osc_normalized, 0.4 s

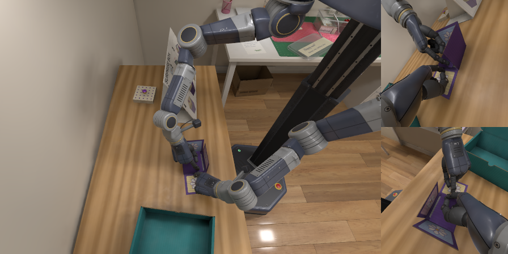R 440 -188 39, -53 -6 -85, 46 82 -35, 0, tips 32 78 94, 27 111 121, 5 41 64, -10 38 59, -22 38 55. L 488 -53 7, 0 -2 -100, -21 98 -2, 0, tips 33 -78 95, 29 -109 121, 5 -41 64, -10 -38 59, -22 -38 54. Base. Camera 724 73 788, -40 -41 -82, -76 65 5

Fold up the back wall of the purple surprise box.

[0.000, 0.000, 0.000, 0.000, 0.000, 0.000, 1.00, 0.000, 0.000, 0.000, 0.013, -0.006, 0.000, 0.000, 0.000, 0.000, 0.000, 0.000, 0.000, 0.000, 0.000, 0.000, 0.000, 0.000, 0.000, 0.000, 0.000, 0.000, 1.00, 0.000, 0.000, 0.000, 0.000, 0.000, 0.000, 0.000, 0.000, 0.000, 0.000, 0.000, 0.000, 0.000, 0.000, 0.000, 0.000, 0.000, 0.000]
